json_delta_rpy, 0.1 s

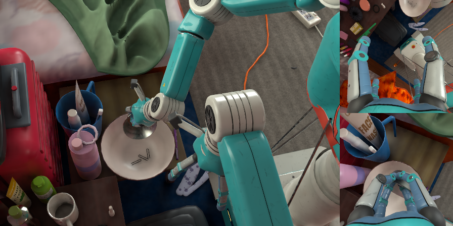R 502 -345 431, 32 -45 -83, -86 22 -46, 0, tips 0 -5 123, 7 0 123, 0 8 123, -8 0 123. L 419 -12 790, 0 0 -100, 0 -100 0, 126, tips 0 73 123, 73 0 123, 0 -73 123, -73 0 123. Camera 604 212 1489, -17 -45 -88, -97 23 7

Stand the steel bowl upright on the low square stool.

{"right": {"position": {"x": -5.1, "y": -6.6, "z": 1.9}, "rotation": {"roll": 2.9, "pitch": 0.0, "yaw": -3.1}, "ring": {"ring_x": 0.0, "ring_y": 0.0, "ring_z": 1.0}}}
